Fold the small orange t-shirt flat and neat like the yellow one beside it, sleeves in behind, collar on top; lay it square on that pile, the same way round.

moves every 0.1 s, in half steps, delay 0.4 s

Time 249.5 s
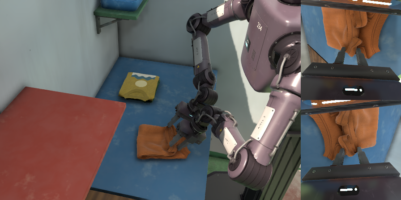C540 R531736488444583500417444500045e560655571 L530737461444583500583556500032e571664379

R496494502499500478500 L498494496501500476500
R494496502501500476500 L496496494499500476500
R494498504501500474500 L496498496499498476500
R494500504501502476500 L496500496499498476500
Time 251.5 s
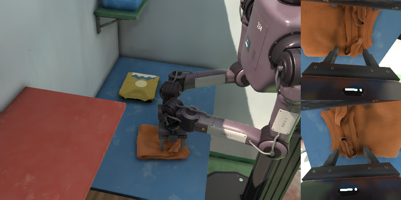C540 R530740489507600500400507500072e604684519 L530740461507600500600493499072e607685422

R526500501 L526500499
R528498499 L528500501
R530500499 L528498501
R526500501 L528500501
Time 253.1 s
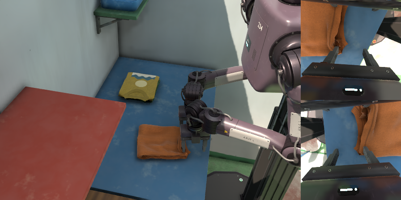C540 R552741489506600500400506500072e622683528 L552741461507600500600493500072e623682411

R504484500e510496492 L504484500500500502500
R502474500500500502500e514494489 L504474500
R502464500e518494489 L504464500500500502500
R504460502500500504500e520494487 L502460500500500504500
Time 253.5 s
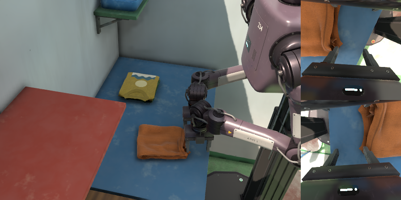C540 R555741489506600500400506500072e624682529 L555741461507600500600493499072e625681410

R504462500e516494489 L502462500
R502470500500500502500e510496496 L504470500500500502500
R502478500e506498500 L502478502
R502488500e502500502 L502488500
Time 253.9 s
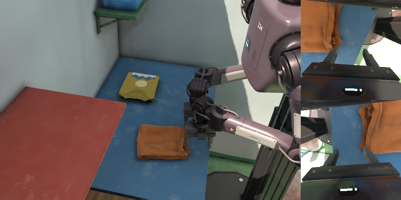C540 R556734489505600499400505500072e628681527 L555734461505600500600495500072e626681409

hold
hold
R494500502500500502478 L494500500498500502479
R486500503500500504500 L486500501
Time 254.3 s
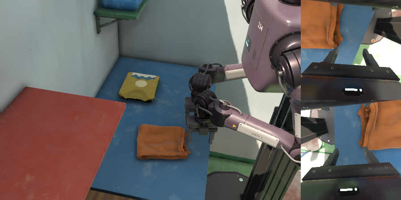C540 R556729489504600499400504500072e630680526 L556729461504600501600496500072e627680409

R476502501500500504500 L476502499500500504500
R468504501500500504500 L466502499500500506500
R460504503500500506500 L460504497500500506500
R458506504500500508500 L458506498500500506500
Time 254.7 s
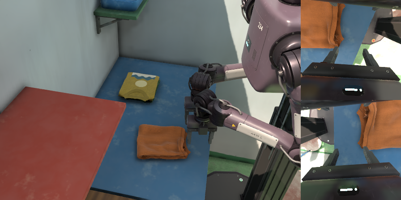C540 R555729489503600500400503500072e630680527 L555729461503600500600497500072e626681409

R460508503500500506500 L458506498500500506500
R462508503500500506500 L460506497500500506500
R468506503 L470508499
R478508503500500504500 L480510499498500504500
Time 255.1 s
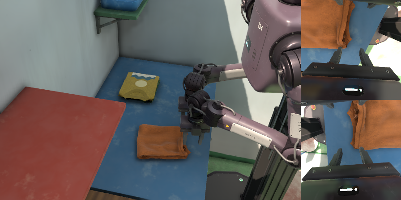C540 R547730489499600500400499500050e624682527 L547730460499600500600501500051e622682410

R488514500 L488514498
R494520500 L492520500
R498528500 L496528502
R496532500 L498532500
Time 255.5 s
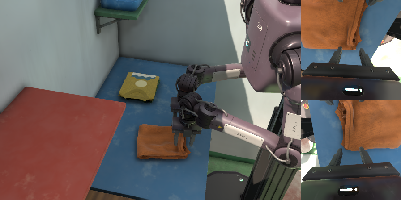C540 R538732490495600500400495500050e616684530 L538732460496600499600504500051e616683411

R496534500 L498534500
R498532500 L498532500
R500524500 L500524498
R502516500 L500514500
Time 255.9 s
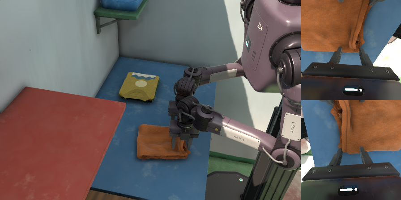C540 R537737490495600500400495500050e614684533 L537737460495600499600505499051e614684411

L502506500
R502502500 L502502500
hold
hold
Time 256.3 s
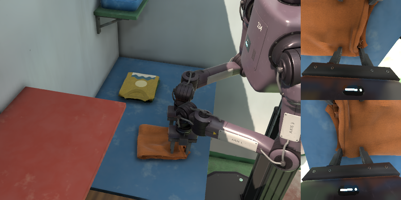C540 R536744490495600500400495500050e610684538 L536744460495600499600505500051e613684409

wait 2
R502500500 L502500500
R502502500 L502504500
R502504500
L502502500
R502502500 L502502500500500500497
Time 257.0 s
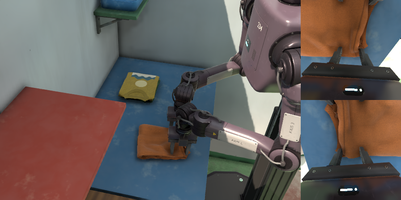C540 R536744490495600500400495500050e610684539 L536744460495600499600505500051e612684409

R502502500 L502502500500500500509
R502502500 L502502500
R502502500 L502504500
R502502500
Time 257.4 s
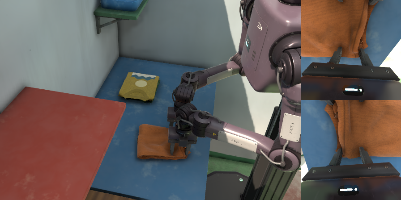C540 R536745490495600500400495500050e610684539 L536745460495600499600505500051e612684409

R502502500 L502502500
R502504500 L500502500
L500504500
hold
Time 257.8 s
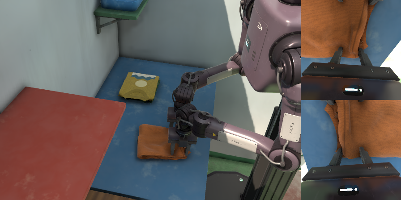C540 R536746490495600500400495500050e609684540 L536746460495600499600505499050e612684409

L502502500
hold
hold
hold
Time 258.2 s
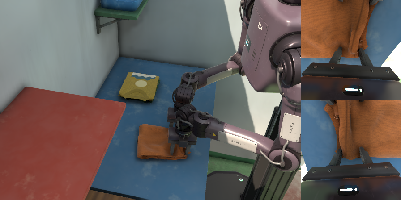C540 R536746490494600500400494500051e609684540 L536746460495600499600505499049e612684409

hold
hold
R502504500
L502504500
R502504500 L502506500
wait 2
R502504500500500498490 L502504500500500498490
R506504500500500498490 L506504500500500498490
R508506500500500498490 L508506500500500500490
R510506500 L510506500
R512504500 L512506498500500498497
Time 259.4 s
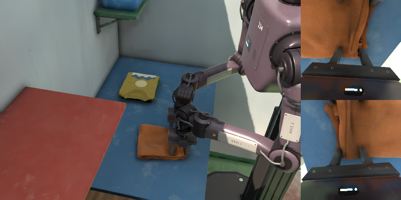C540 R536746490494600500400494500050e609684541 L536746460495600499600505500049e612684409

R510506500500500498497
hold
hold
hold
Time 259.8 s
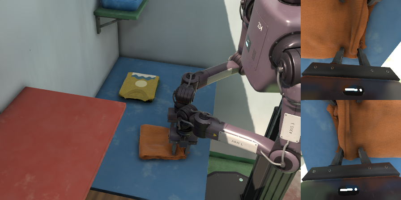C540 R537746490494600500400494500041e609684541 L537746460494600500600506500037e612683408

hold
R506506502502500498490 L506506498500500498490
R510506502502500498490 L510506498
R512506502500498498497 L512508498
R512506502 L512508500
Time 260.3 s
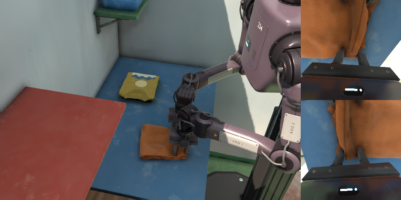C540 R537746490494600500400494501038e609684541 L537746460494600500600506500037e613683408

R512506502 L512506500
L510508498500500496497
L508508498
L508508498498500498497
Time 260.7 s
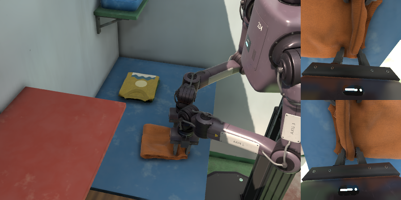C540 R538746490494600500400494500029e610684542 L538746460494600500600506500036e613683407

hold
R502500500500500500500 L502500500500500500500
hold
L502502500
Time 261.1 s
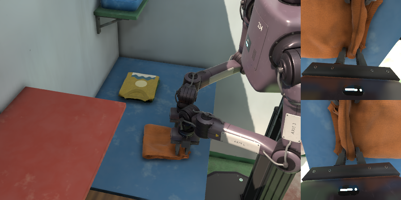C540 R539746490494600500400494500026e611684542 L538746460494600500600506500025e614683407

hold
hold
hold
hold
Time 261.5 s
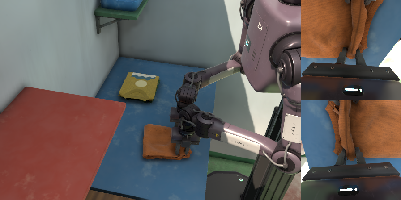C540 R539746490493600500400493500026e611684543 L538746460494600500600506500025e614683407

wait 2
R502502500500500500500 L502502500500500502500
R502504500500500502500 L502506500500500504500
R502504500500500504500 L502506500500500506500
R502504500500500504500 L504506500500500506500
L504506500500500504500
R502506500500500502500
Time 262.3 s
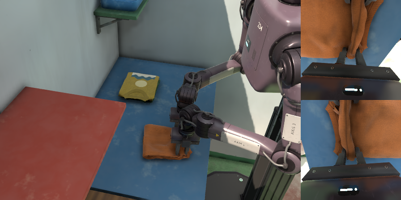C540 R539746490493600500400493500026e611683543 L538746460493600500600507500025e613683406

L502508500
hold
hold
hold
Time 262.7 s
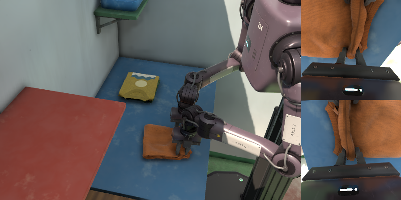C540 R539746490490600500400490500026e609683546 L538746460489599500599511500025e613682402

hold
R502504500500498498490 L504508500500500500490
R504504500500500498490 L504506500500500500490
R504506500500500498490 L504506500500500500490
L504508500
R504504500500500500490
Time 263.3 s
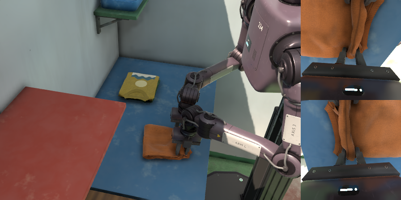C540 R539746490489599500401489500026e609683547 L538746460489599500599511500025e612682402

R506506502500500498491 L504508498498500498492
R504506502500500498493 L504508498498500498492
R504506500502500498495 L506508498500500498495
R502506500502500500495 L506508498500500498495
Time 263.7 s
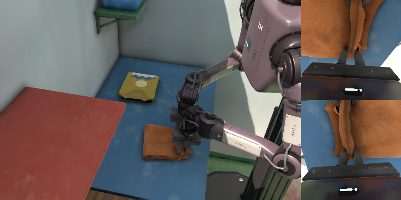C540 R538746490490599499401490500014e609683547 L538746460488599500599512500016e612682402

L504508498500502498495
hold
R502504502
hold
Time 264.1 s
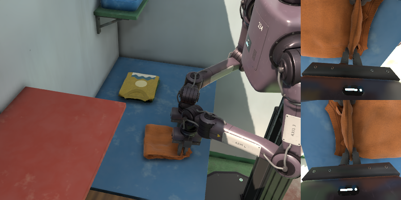C540 R539746490490599500401490500008e609683547 L538746460488599500599512501010e612682402

R504506502 L506508498
L508508498
hold
R506506502 L508508498
L510508498498500498500
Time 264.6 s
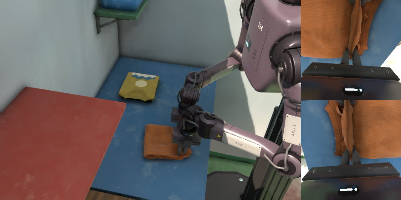C540 R539746490490599500401490500008e609683548 L538746460488599501599512500008e613682402

R506506502
hold
hold
hold
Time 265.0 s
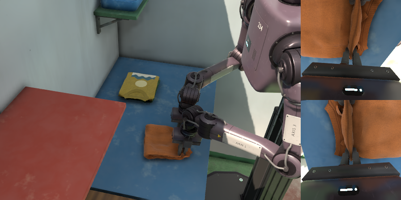C540 R539746490489599500401489500008e609683548 L538746460488599501599512500008e613682402

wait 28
R504500500 L504502498
R500496500 L502498498500500500500
R496488500 L500490500500500502500
R492480500 L496480500498500504500
R490476500 L492476498
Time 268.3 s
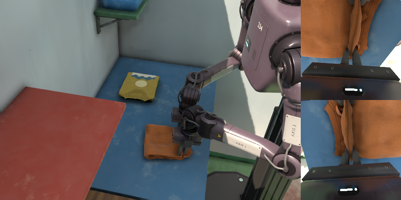C540 R539746490489599500401489500008e609682548 L539746460488599500599512500008e613682401

R488476500 L490476498500500504500
R488478500 L488476500500500506500
R486478501 L486478501500500508500
R482476501 L482476501500500508500
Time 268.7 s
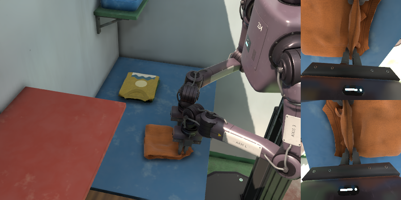C540 R538743490490599500401490500008e611683544 L538743460487599499599513500008e612682400

R478476499500500502500 L478476501500500510500
R478476499 L476476501500498512500
R476476501500498504500 L476474501500498512500
R478476501 L478476499500500512500
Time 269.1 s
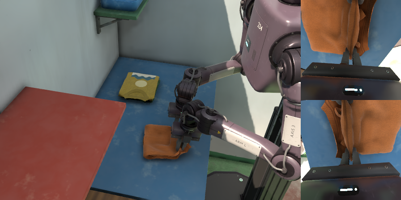C540 R535738490490599500401490500008e611684538 L535738460482598500598518499008e610682399

R478478501500500504500 L478478501500500512500
R482480501 L480480501500500510500
R484484501500500502500 L484484501500500508500
R488488500500500502500 L490490500500500506500
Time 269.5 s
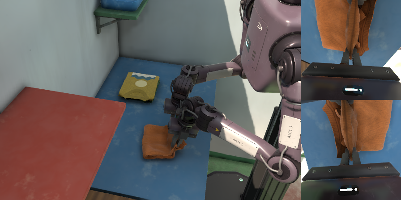C540 R530733490488599500401488500008e610684535 L530733460475597500597525500008e607681396

R494492500 L494492500
L498496500500500502500
hold
hold
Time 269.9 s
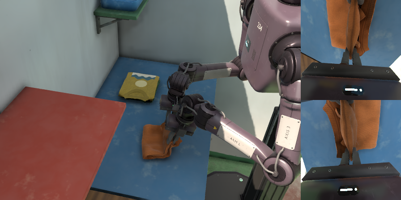C540 R525729490486599500401486500008e607685531 L525729460468595500595532500008e602680392

hold
hold
hold
R496494500500500502500 L496492502498500504500
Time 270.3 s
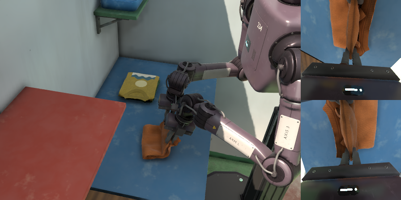C540 R524728490486599500401486500008e607685531 L524728460467594500594533500008e602680392

R488486500 L488486502498500508500
R478478501500500502500 L478478501500500510500
R472474501 L474472499500502512500
R470472501500502504500 L470468499501502514500
R474472501 L472472501501500514500
R480476501 L478478503500500512500
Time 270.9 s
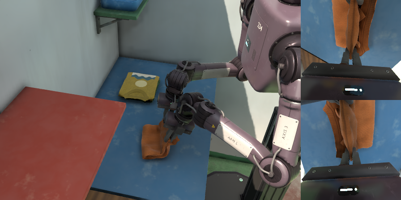C540 R522726490485599500401485500008e606685531 L522727460464593499593536500008e599679391

R486484501500500502500 L484482503500500508500
R494492500
L500496502500500502500
hold
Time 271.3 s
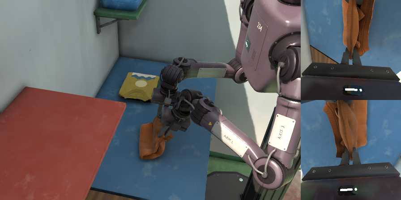C540 R515720490483599500401483500008e601684525 L515720460454589500589546499008e592676386

L502498500
hold
hold
R500494502e496494498 L502494502e498494502
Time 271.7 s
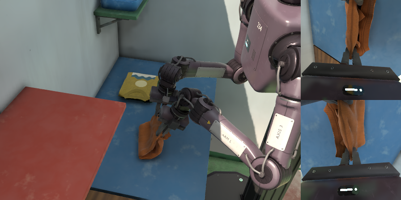C540 R514719490482598500402482500008e600684525 L514719460453588500588547499008e591676386

R502482502e496482498 L502482502e498482502
R502466500e496468500 L502466500e498468502
R502454500e498460496 L502454500e500462504
R502448502e498458492 L502448500e502462506
R502452502e498458494 L502450500e500462504
R502458502e496460498 L502458500e498460502
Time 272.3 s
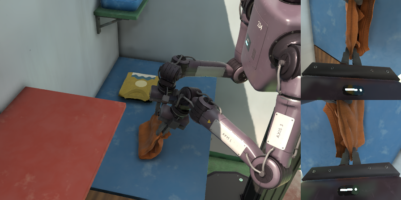C540 R514717490482598500402482501008e600683525 L514717460453588500588547499008e591674386

R502460500e496460500 L502462502e498460502
R502460500e496460502 L502462502e498460500
R502460502e496460500 L502460500e498460500
R502460502e496460500 L502460500e498460500
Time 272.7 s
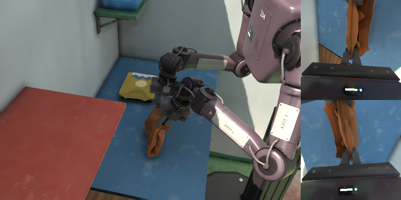C540 R514706490482598500402482500008e600671523 L514705460453588500588547500008e591663386

R502460500e496460500 L502460500e500460502
R502460500e496460502 L502460500e500460502
R502468502e496460506 L502468500e496458500
R502480502e496470508 L502480500e494468498
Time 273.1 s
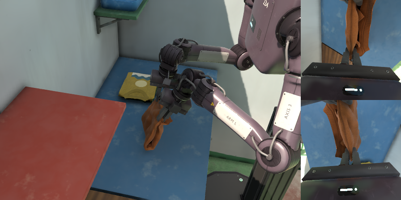C540 R514698490482598500402482500008e600665524 L514698460453588500588547499008e591657386

Re496488504 Le496486500
hold
hold
hold
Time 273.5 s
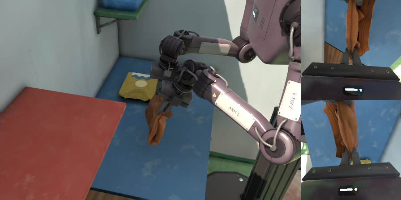C540 R514690490482598500402482500008e600656524 L514690460453588500588547499008e591648386

hold
hold
L502498502
hold
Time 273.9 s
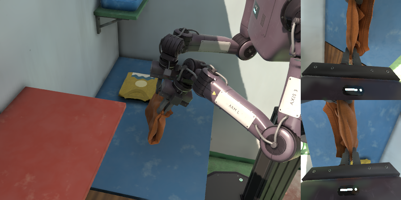C540 R514689490482598500402482500008e600654525 L514689460453588500588547499008e591646386

hold
hold
hold
R502498502500498500500 L502498504500498500500
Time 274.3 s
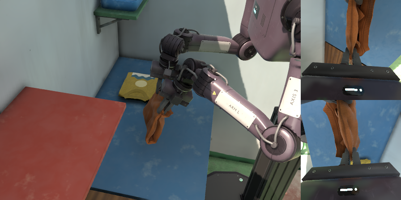C540 R514689490482598500402482500008e600654525 L514689460453588500588547499008e591646386

R500498506 L504498506502496500500
R498500510502494498500 L504498510504494500500
R498500512502490498500 L506498512506492500500
R497498516502488498500 L507498516508490498500
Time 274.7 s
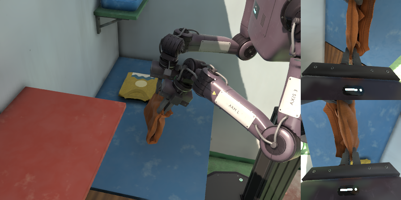C540 R514689490482598500402482500008e600654525 L514689460453588500588547499008e591646386

R495498520504486498500 L509498520510488498500
R493498522504484496500 L511498524514486497500
R493498524504482496500 L511500528516484495500
R491500526506480496500 L513500530516480495500
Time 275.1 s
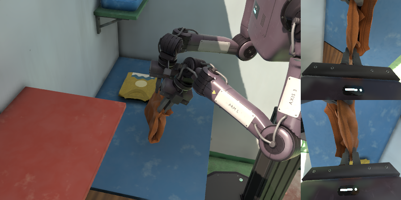C540 R513689492484599500401484495008e600654523 L515689463454589501589546506008e591647388

R489500528506478494500 L513498532516478495500
R487498530506476494500e482496493 L511498538518478493500
R489498530506474494500e484498503 L513500540520478493500
R489498532506472494500e482498505 L516500541522476495500
